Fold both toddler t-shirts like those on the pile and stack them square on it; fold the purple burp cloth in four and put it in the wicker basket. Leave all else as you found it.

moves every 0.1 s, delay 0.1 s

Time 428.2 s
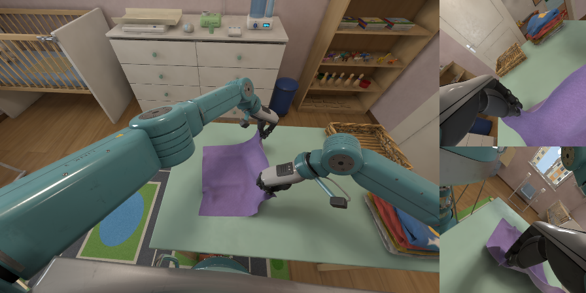C552 R542621300503600500401503517000t507540624i518544623m504553627e620580255 L546621357503600500401503484000t513458625i524453625m504448627e480558300

hold
hold
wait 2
R499499500 L498499501
R497498499 L495498501500500499500
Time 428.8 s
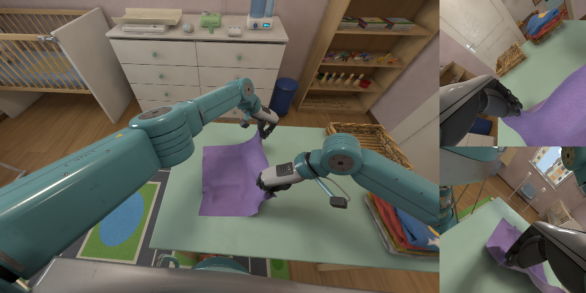C552 R542621300504600500402504517000t507540624i518544623m504553627e620580255 L546621357503600500401503484000t513458625i524453625m504448627e480558300

R494497498500499499500 L490497500500500498500
R492496497500498498500 L486497499500500498500
R489496497500498498500 L484496498500500498500e466503511
R489496497500498498500 L483497498499500498500e468501508
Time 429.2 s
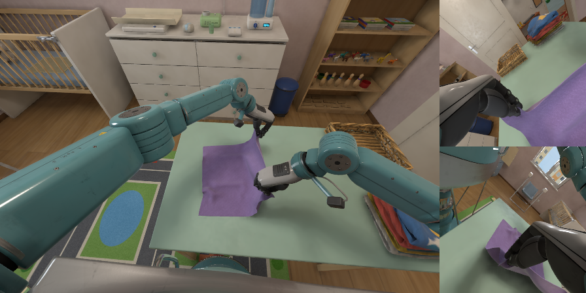C552 R539620299506600500401506515000t507540624i518544623m504553627e619580257 L542620357506600500402505484000t513458625i524453625m504448627e469561304

R487496498500498497500 L482497499499500497500e471504506
R486497498500499497500 L482498499e473506503
R485498499500499497500 L482498499500500497500
R485499498500498497500 L481499500500500496500
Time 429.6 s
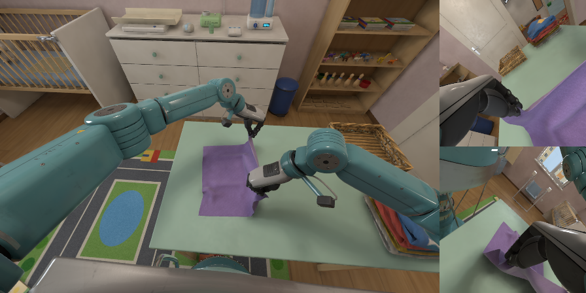C552 R534618298509600500401509513000t507540624i518544623m504553627e615582262 L534619356509600500402509483000t513458625i524453625m504448627e456562307

R484500499500499495500 L481499500500500494500
R482500500500500493500 L481501500500500493500
R480501500500500492500 L480501500500500492500
R480502500500500491500 L480502500500501492500
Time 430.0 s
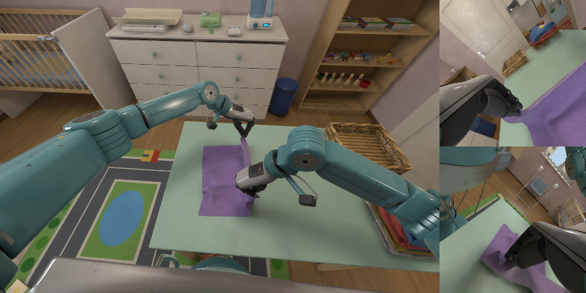C552 R527618298518598500402518512000t507540624i518544623m504553627e607584269 L526618356518598500403518483000t513458625i524453625m504448627e444566306

R480502500500500491500 L481502500500501492500
R481502500500500492500 L482503500500500492500
R482503500500500493500 L482504500500500492500
R482505500500500493500 L482505500499500493500
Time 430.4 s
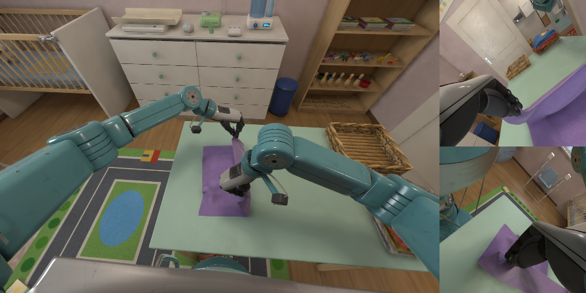C552 R519619297530595500405530512000t507540624i518544623m504553627e595584278 L519619356529596501406529484000t513458625i524453625m504448627e435572303

R482507500500500494500 L483508500499500493500
R483509500500500494500 L483510501500500493500
R484511500500500494500 L484511500500500493500
R484511500501500494500 L484511500500500494500
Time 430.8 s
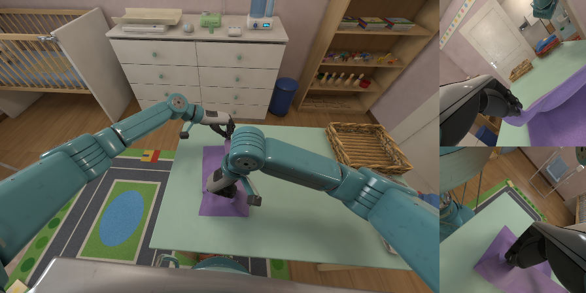C552 R511622298539592499409539512000t507540624i518544623m504553627e584585282 L512623356539592500409539484000t513458625i524453625m504448627e429577299

R484512500501500494500 L484512500500500494500
R485512500500500494500 L485512500500500494500
R486512500500500494500 L486513499500500494500
R486512500500500495500 L487513500500500495500
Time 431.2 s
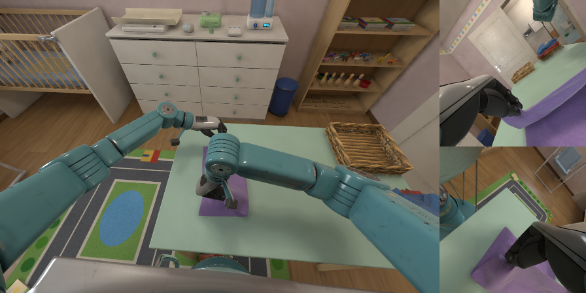C552 R505627298548588499413548512000t507540624i518544623m504554627e573585284 L505627356548588500413547483000t513458625i524453625m504448627e427582295

R486513500500499496500 L487514500500500495500
R487514500500499496500 L488514500500500495500
R487514499500500495500e481498501 L488514500500500496500
R488514499501500495500e482494504 L488514500500500496500
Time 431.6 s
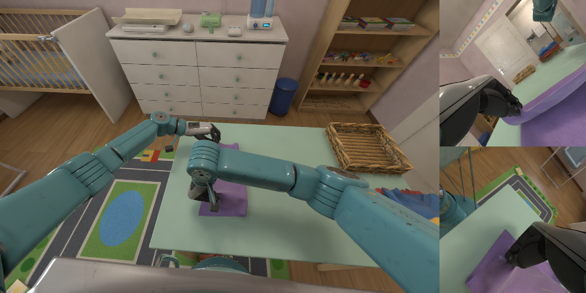C552 R500633298554584500417554511000t507541624i518544623m504554627e565586285 L500633356554584500417554484000t513458625i524453625m504448627e428586293

R489514500e486492504 L488515500
R489514500500500499500e489496501 L489515500500500499500
R491513500 L491513501
R492512500 L493511500
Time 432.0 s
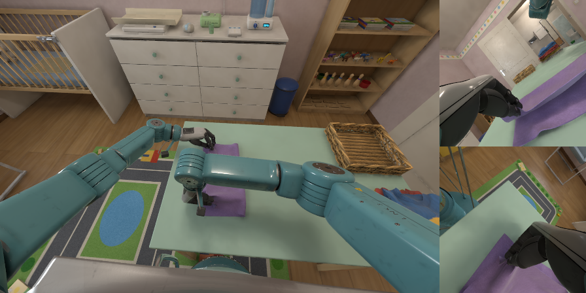C552 R495639298558582500419557511000t507541624i518544623m504554627e558583286 L495640356557582500419556483000t513458625i524453625m504448627e431587293

R494509500 L494508500
R496506500 L496506500
R498503500 L498503500
hold
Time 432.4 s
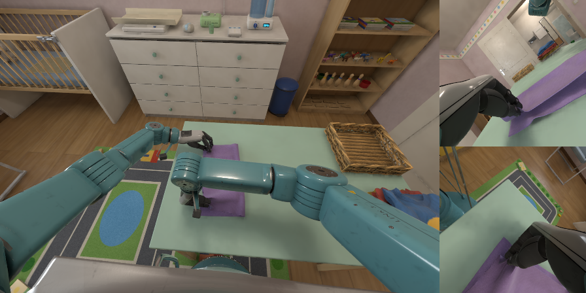C552 R493643298558582500419557511000t507541624i518544623m504554627e555584285 L493643356557582500419556483000t513458625i524453625m504448627e434586294

hold
hold
R499500499 L499501500
R498501499 L498501500
R497501499 L497501500
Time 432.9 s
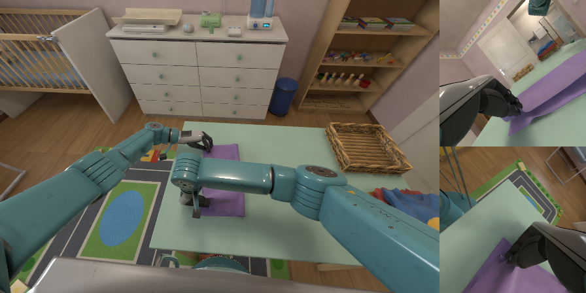C552 R492643298558582500419557511000t507541624i518544623m504554627e554585285 L493643356557582500419556483000t513458625i524453625m504448627e434586294

R497501498 L497501501
R497501498 L497501501
R497502499 L498501500
R498501499
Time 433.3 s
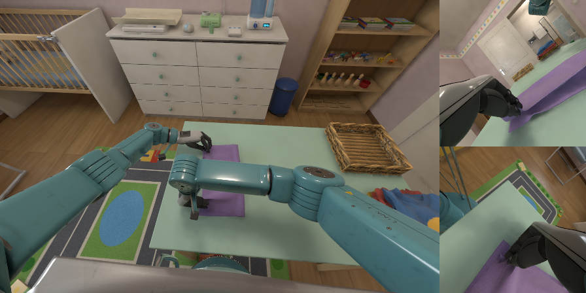C552 R491643297558582500419557511000t507541624i518544623m504554627e553585284 L491644356557582500419556483000t513458625i524453625m504448627e435586294

hold
hold
hold
R500500500500500501500t510517494i502493497m500492496 L499500500t504480493i496509496m501508496
Rt509504498i502505501m500502498 L499500500500500501500t503495498i498498500m500497498
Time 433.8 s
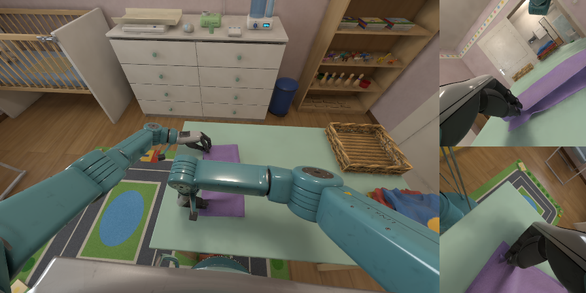C552 R491644297558582500419557511000t507541624i518544623m504554627e553585284 L491644356557582500419556483000t513458625i524453625m504448627e435586294

R499499500500500502500t508488500i502518503m500513499 L499499500500500502500t503513499i499484501m500489498
R498499500500500503500t508481501i501527503m501516499 L499499500500500503500t504517500i500479501m500483499
R498499500500500504500t507479501i500527501m500515500 L498499500500500504500t504522499i499479500m501484499
R499499500500500504500t502489500i500514499m500507499 L498499500500500504500t501513499
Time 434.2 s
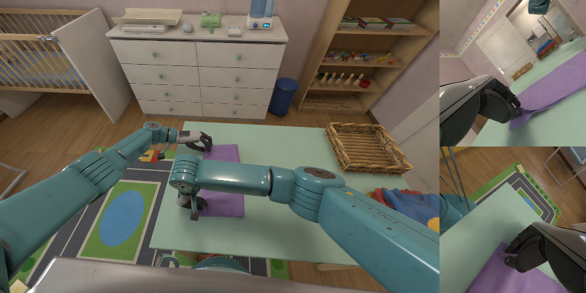C552 R490643297555584500417555511014t514533624i521559626m504564626e554585284 L491644356555584500417554484011t515466625i522440626m504439625e433586294

R499499500500500504500t500497500i500504500m500502500 L498499500500500504500t500505500i499495500m500496500
R498499500500500504500 L499499499500500504500t499501500
R498499500500500504500i500498500 L498500500500500504500i500501500e491497501
R498499501500500504500 L497499500500500504500
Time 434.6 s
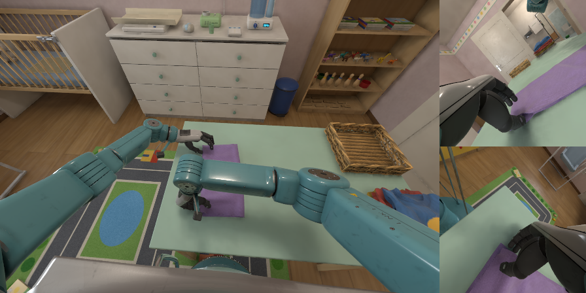C552 R489643297550587500414549511034t515522624i521572626m504571625e556586284 L490643356549587500414549484034t515478624i521428626m504428625e429586293

R498499501500500504500 L498499500500500504500
R498499500500500505500 L498499500500500504500
R498500499500500505500 L498499500500500504500
R498500500500500504500 L498499501500500504500
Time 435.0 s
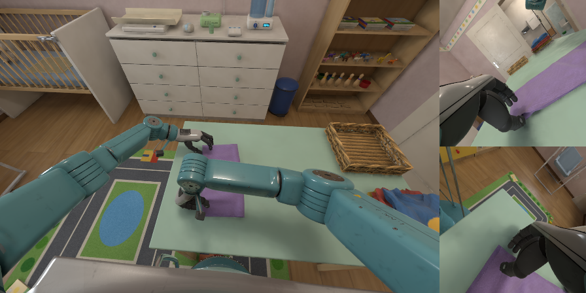C552 R488643297544590500411544511033t515522624i521571625m504571625e559587283 L488643356544590500411543483034t515477624i521429626m504428625e426585293

R498500500500500503500 L498500501500500504500
R498500500500500503500 L499500500500500503500
R499500500500500503500 L499500499500500502500
L499500500500500502500
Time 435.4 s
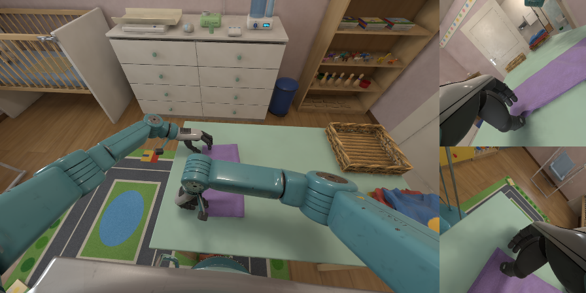C552 R487643297539592500409539511033t515522624i521571625m504571625e561588283 L487643356539592500409538483034t515477624i521429626m504428625e425584293

R500500500
hold
hold
R500495500t500495500i500506500m500506500 L499495499t500506500i500494500m500495500
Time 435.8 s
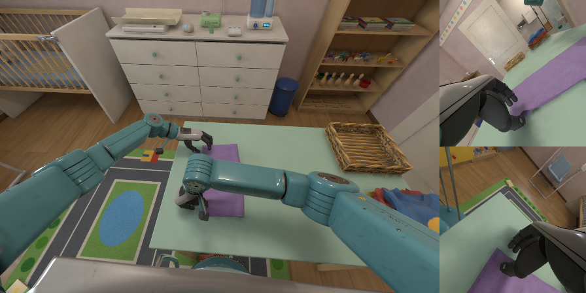C552 R487643297538593500408537512033t515522624i521571625m504571625e561588282 L487643356537593500408537483034t515477624i521429626m504428625e424584293

R500490500t500492500i500508500m500508500 L498489499t500508500i500492500m500493500
R500484500t500493500 L497484498
R500481500500501500500 L497481498i500497500
R501483500500503502500 L497483496499498500500
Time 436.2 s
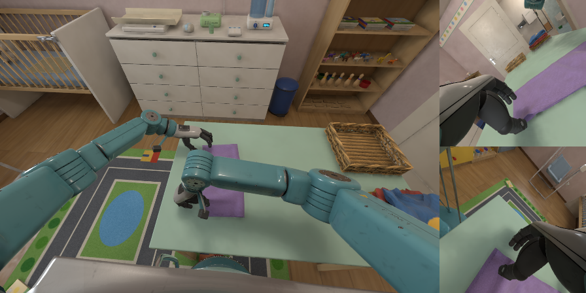C552 R487638297538593500408537512047t515516625i521578625m504578626e561587283 L486638356537593500408537483048t515484624i521422626m504422625e420583293

R503488500500506504500 L498488494499496501500
R506492500501509505500 L499492490499493502500
R508494501501510506500 L500495487499491503500
R512495500501511507500 L500496484499491502500
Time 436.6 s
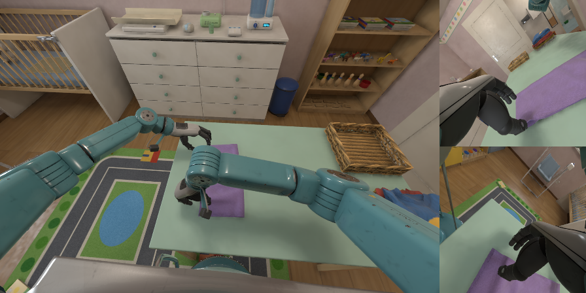C552 R488633297532595498408532521048t515515624i521578625m504579626e565587284 L485633353535594502409534476049t515485624i521421626m504422625e412581290

R516496500501512507500 L500496482498491502500
R519497500501512507500 L500496479498490503500e477487491
R520498500501512507500 L500497477499490503500e478485492
R521497501501512507500 L501497475499491502500e480487492
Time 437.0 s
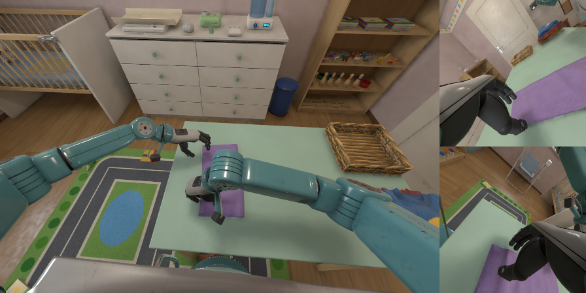C552 R495631297520598495410521538048t515515624i521578625m504579626e576590280 L485632345530595505412529462049t515485624i521421626m504421625e402578285

R522498500501511507500 L501498473498491502500
R522498500501511507500 L501498473498491502500
R522499500501512506500e528501483 L501498473498491502500
R520499500501512506500e526501483 L501499473498490502500
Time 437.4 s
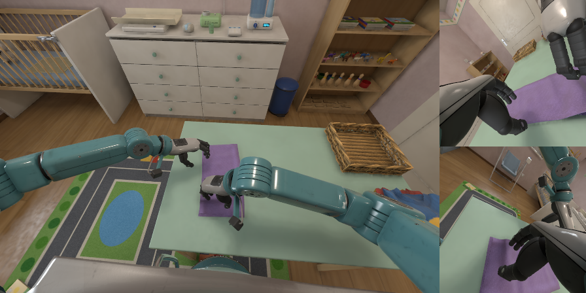C552 R504630297509599494416511553048t515515624i521578625m504579626e588593273 L485631333526596507417526450049t515485624i521421626m504421625e395574281

R519500499501511507500 L501499475498490502500
R518500499501511507500 L501500476498490503500
R515500499501512507500 L502500476498490503500
R513500499501512506500 L503500475498489502500
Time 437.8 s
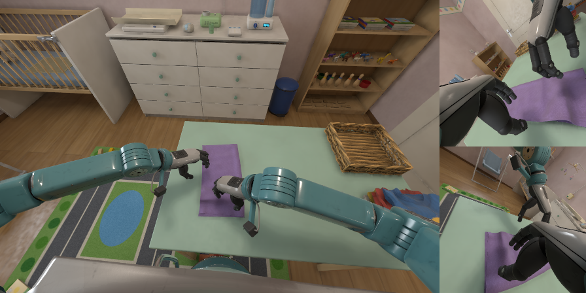C552 R512630296498600495426502567048t515515624i521578625m504579626e599594264 L486630322521597508425521438049t515485624i521421626m504421625e392579273

R511501498502511504500 L503501474498488500500
R510502498502511503500 L504502472498487500500
R511503498502512503500 L505503470497486500500
R510504497502512504500 L507503470497486499500e509520481
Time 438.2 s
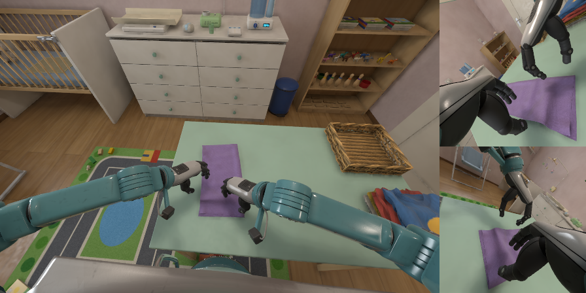C552 R516631296490600498439496579048t515515624i521578625m504579626e604595256 L487631310519598508437519424049t515485624i521421626m504421625e393586265

R509505497503512504500 L507505472498487499500
R507506497503511504500 L506506475498487500500
R506507498502511503500 L505506479497487500500
R505508498502511503500 L504508486497488500500
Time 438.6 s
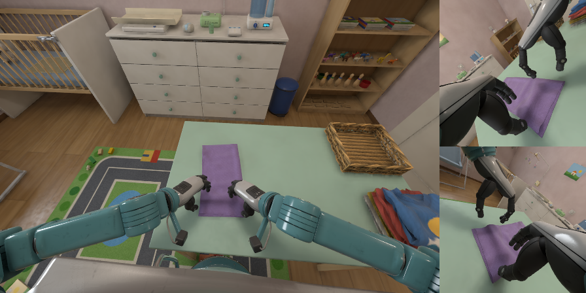C552 R520633295484599504454489588048t515515624i521578625m504579626e607598247 L490633299519598508454516413049t515485624i521421626m504421625e397595256

R503510499502509503500 L503510492498490500500
R501515499501505502500 L501515496499494500500
R500518500 L500518499
R500517500 L500517500
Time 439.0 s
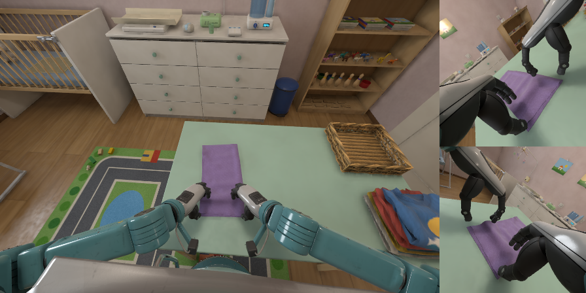C552 R521638294482598508464486592048t515515624i521578625m504579626e606601240 L490638296518598508466514407049t515485624i521421626m504421625e402600250

R500513500 L500513500
R500507500 L500507500
hold
hold
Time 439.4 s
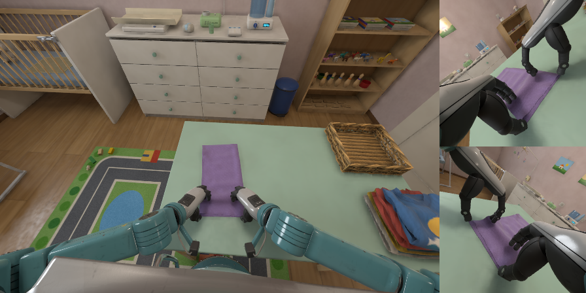C552 R521642294482598508464486592048t515515624i521578625m504579626e605601238 L490643296518598508465514407049t515485624i521421626m504421625e403601248

hold
R500501500 L500501500
R499502500 L501502500
R498504500e499499503 L501504500
R498505500 L501505500
R499506501 L502506500
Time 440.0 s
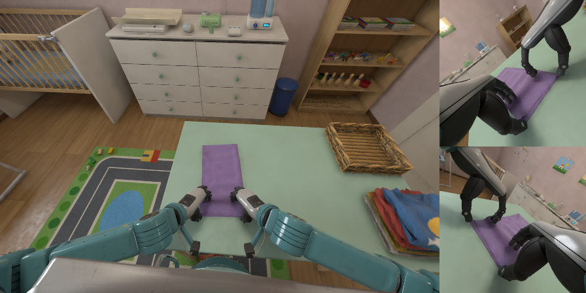C552 R520643294482598508464486592048t515515624i521578625m504579626e605601238 L491643296518598508465514407049t515485624i521421626m504421625e403601248

R499505500 L502506500
R499504500 L501504500
R499503500 L500503500
hold
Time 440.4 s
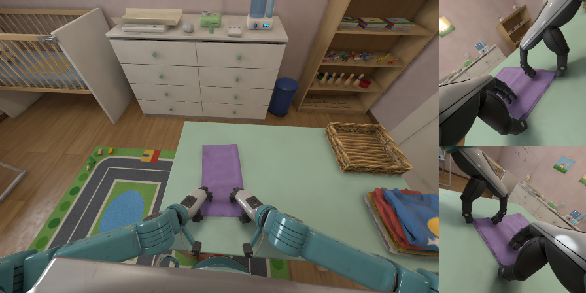C552 R520646295482598508464486592049t515515624i521578625m504579626e605602238 L491646296518598508465514407049t515485624i521421626m504421625e404602247

hold
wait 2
R499502501501500500500t501506500i500495500m500495500 L501503501t501495500i500505500m500505500
R499502501502501501500 L501503501502499499500
R499503501502501501500t501506500m500495500 L500503502503499499500i500505500m500505500
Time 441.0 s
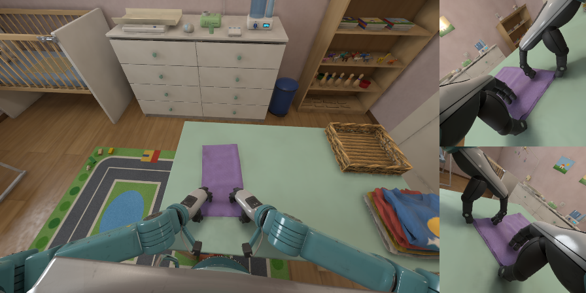C552 R519646295482598508464486592046t515515624i521576625m504576626e604602239 L492646296518598508465514407046t514485624i521424626m504424625e404602248

R500503502502500501500t500505500i500496500m500495500 L500503503503500499500i500506500m500505500
R500503503503500501500i500496500m500495500 L501504503503500499500i500506500m500505500
R500503503503501501500t500505500i500496500m500495500 L501504503503499499500t501499500i500506500m500505500
R499504502503501501500t500506500i500496500m500494500 L501504503503499499500t501500500i500506500m500505500e499500499
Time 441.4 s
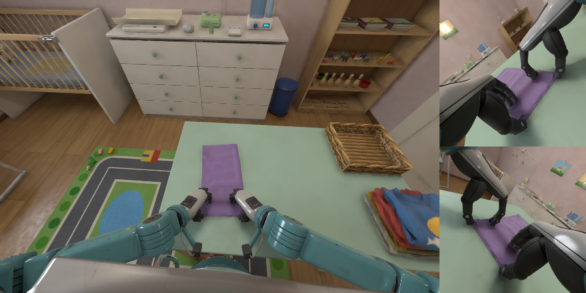C552 R519645296480597511465482592037t515518625i521571625m504570626e604602237 L492645296519598511466517408039t514484624i521431626m504430625e404602247

R499504503503500501500i500496500m500495500 L501505503503500499500i500506500m500505500
R500504503502500501500t501506500i500496500m500494500 L500505503503500499500i500506500m500505500
R500504503503501501500t501507500i500496500m500494500 L500506503503499498500i500506500m500505500
R500505503503501501500i500496501m500494500 L501506503503499498500i500506500m500505500
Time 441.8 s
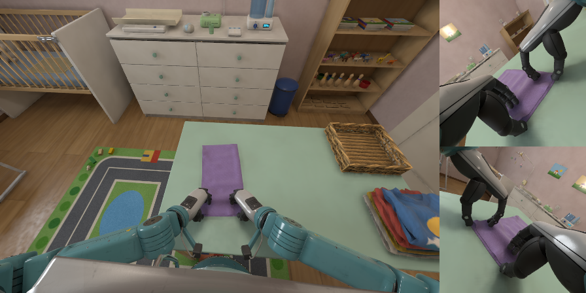C552 R519645296479597514466479592028t515521625i521566625m504563626e604603236 L492645297520597514467520408035t514487624i521438626m504436625e404602247

R500505503503500501500t500507499i500496500m500494499 L501507503503500499500i500506500m500505500
R500505503503500501500t500507500i500495500m500494500 L501507504503500499500i500506500m500505500
R500505503t500506500i500493500m500495500 L500508504504499499500i500507500m500506500
R500504504502501501500t500506500m500495500 L500508504504499498500i500507500m500506500
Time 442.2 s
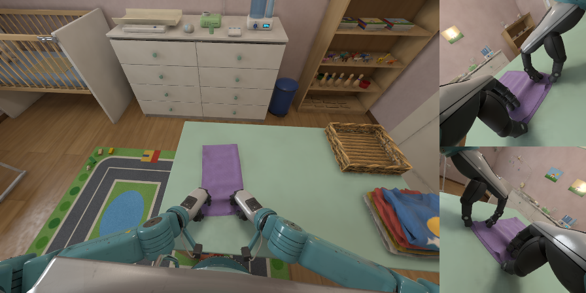C552 R518646297478596518466475591016t515527625i521561626m504556625e604603235 L493645298521596516467523408031t513490624i521445626m504442626e404602246

R500504504503501501500t500506500i500494500m500494500 L501509504504499498500i500507498m500506499
R500504503503500501500t500506500i500493500m500495500 L501509505504499499500t502495501i500505499m500506500
R500504503502500501500t500506500i500493500m500495500 L501510505504499499500i500503499m500505500
R500504504502501501500t500506500i500492499m500496500 L501510505505499498500m500505500
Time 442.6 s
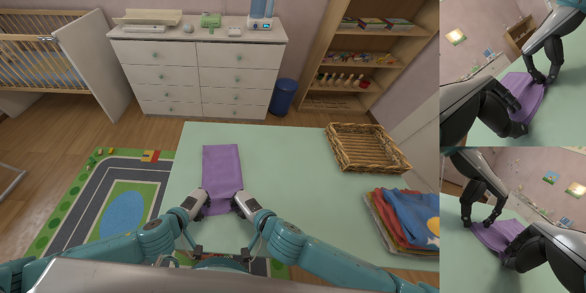C552 R518646297477595521467472590003t515533625i521554626m504550626e604603234 L493644298522596519468526409026t512492624i521452625m504449626e404602245

R500504504503501501500t500506499i500494498 Lt503485500i499502500m500502499
Rt500507500 Lt504477498i499506497m501503497
Rt500508499 Lt504470496i498511495m501504497
Rt500508499m500498499 Lt504473496i499510495m501506498
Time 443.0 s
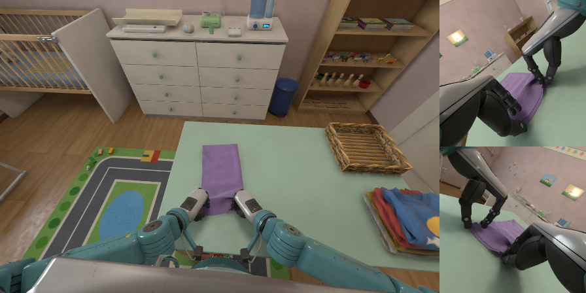C552 R518646298476594524468469589000t515537626i521546624m504548627e603604232 L493645298522595521468527409011t514482624i520458622m504454624e404602244

Rt500510499 Lt502484497m500505499
hold
Rt500509497i499497499m500496498 Lt502486497
Rt501518494i499492497m501494496 Lt502485497
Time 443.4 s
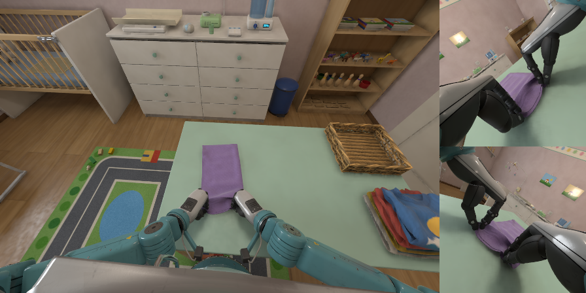C552 R518646298476594524468469589000t515539627i521547625m504549627e603604232 L493646299523595522469529410000t515473623i519461621m505458623e404603243

Rt502525491i498488495m501492495 Lt502484497
R501503502t502525490i498488494m501491495
L500504503
R501502501t502524491 Lt502485496
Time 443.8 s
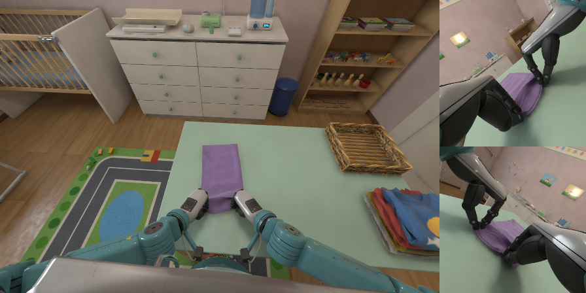C552 R518646298476594524468469589000t515541626i522547625m503549626e603604232 L493646298524594523469529410000t515472623i519460621m505458623e404603243

hold
R501501500 L499503502501500500500
Rm503492496
hold
Rt501516495i498490496m502494497
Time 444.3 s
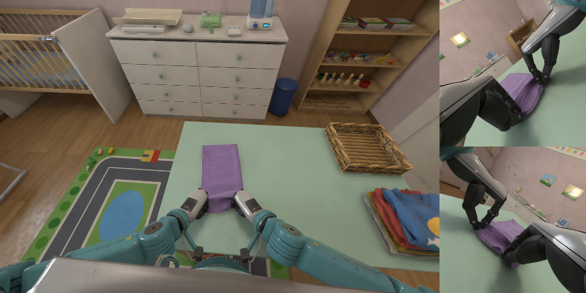C552 R518646298476594524468469589000t515543625i522549625m504549626e603604232 L493645299524594523469530410000t515472623i519460621m505458623e404603243

R500500500t501514495i498490496 L499502502
Rt500511496i498492497m500495497
Ri497492497
hold
hold
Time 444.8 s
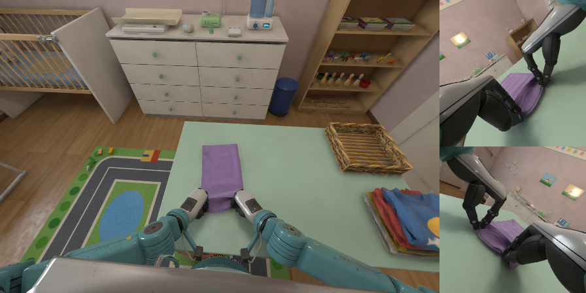C552 R518646298476594524468469590000t516541626i522549625m505548626e603604232 L493645299524594523469530410000t515472623i519460621m505458623e404603243

R500500501
L500501501
R500499501 L500500501
R500497500 L500498501
R500495500 L500496501
R500494501 L500494501t502487497i501503499m500501500
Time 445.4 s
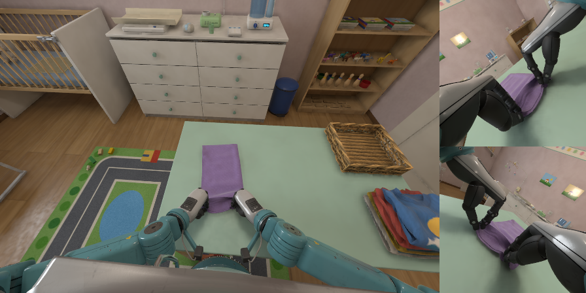C552 R518645298476594524468469590000t515541626i522549625m505548626e603604232 L493645299524594523469530410000t515472623i519460621m505458623e404603243

R500493501 L500493501t501493498i501500500m500499500
R500493502 L500493502t501495499i501499501m500498501
R500493502 L500493502t501495499
R500492502 L500492502
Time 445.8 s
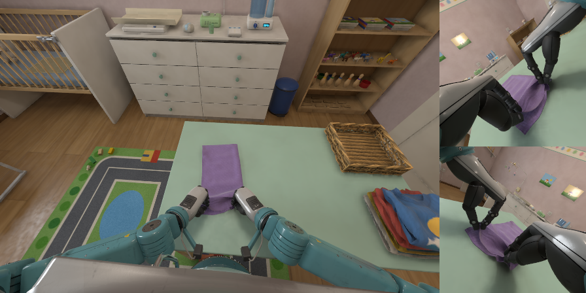C552 R518642299476594524468469590000t515541626i522548625m505548626e604603233 L493642300524594524469530410000t515471623i520458622m504456624e404602244

R500492502 L500492502
R500493502 L500493502
R500493502 L500493502
R500493502 L500493502
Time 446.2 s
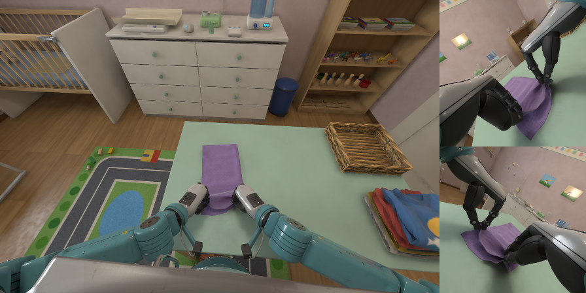C552 R518639299476594524468469590000t515541626i522548625m505548626e604603234 L493639300524594523469530410000t515470623i520457623m504456624e404602245

R500494503 L499494502
R500495503 L499496502
L500497502
R500498501
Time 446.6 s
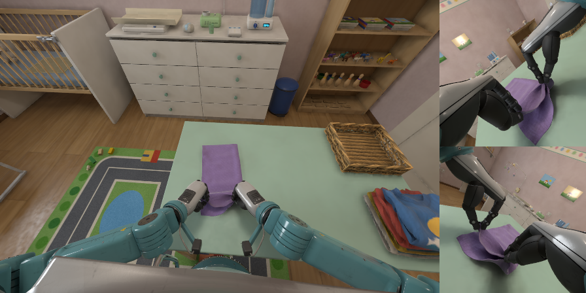C552 R518636300476594524468469590000t515541626i522548625m505548626e604603235 L493636301524594523469530410000t515470623i520457623m504456624e403602246

hold
L500499500
hold
L500500500
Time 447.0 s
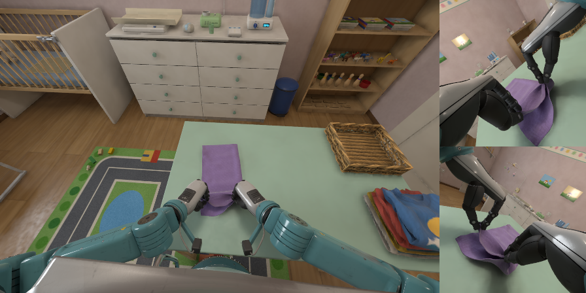C552 R518636301476594524468469590000t515541626i522548625m505548626e604603236 L493636301524594524469530410000t515470623i520457623m504456624e403602246

hold
R500501499 L500501500
R500502498 L500502499
R500503498 L499504499
R501504497 L499505498
R501506495 L499507498
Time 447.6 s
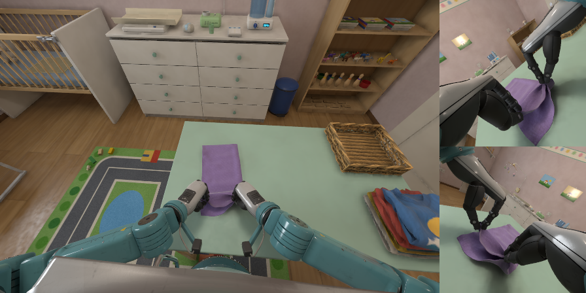C552 R518636300476594524468469590000t515541626i522548625m505548626e604603235 L493637301524594523469530410000t515470623i520457623m504456624e403602246

R501507494e503499497 L499508497
R501507494 L498508497
R502507495 L498508497e498499499
R502507495 L499508497
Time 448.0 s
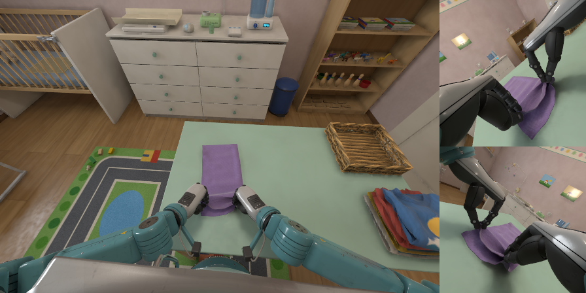C552 R519639298476594524468469590000t515541626i522548625m505548626e605602233 L492640300524594524469530410000t515470623i520457623m504456624e403602244

R501507495 L499508498
R501506496 L499506498
R501504497 L499504498
L499503499
